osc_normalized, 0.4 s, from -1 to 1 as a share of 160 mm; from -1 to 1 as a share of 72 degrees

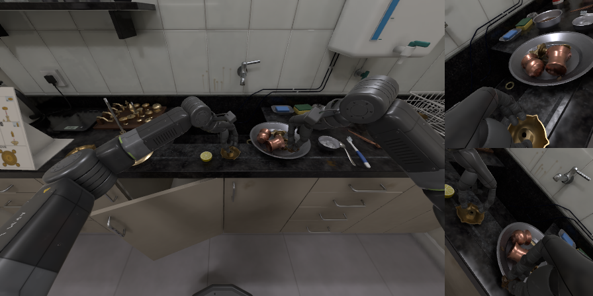R 533 -233 131, -1 0 -100, 94 33 -1, 0, tips 15 37 125, 23 48 125, 7 48 126, -10 43 56, -22 41 51. L 611 -34 54, -14 -23 -96, -87 50 1, 29, tips 15 -25 124, 24 -69 125, 6 -69 125, -10 -40 66, -21 -39 60. Base. Head 0 33. Camera 166 -2 451, 74 0 -67, 0 -100 0

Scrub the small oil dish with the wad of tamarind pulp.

[-0.002, 0.002, 0.001, 0.000, 0.000, 0.000, 1.00, 0.000, 0.000, 0.000, 0.000, 0.000, 0.000, 0.000, 0.000, 0.000, 0.000, 0.000, 0.000, 0.000, 0.000, 0.000, -0.001, -0.003, -0.003, 0.000, 0.000, 0.000, 0.40, 0.000, 0.000, 0.000, 0.000, 0.000, 0.000, 0.000, 0.000, 0.000, 0.000, 0.000, 0.000, 0.000, 0.000, 0.000, 0.000, 0.000, 0.000, 0.000, 0.000]
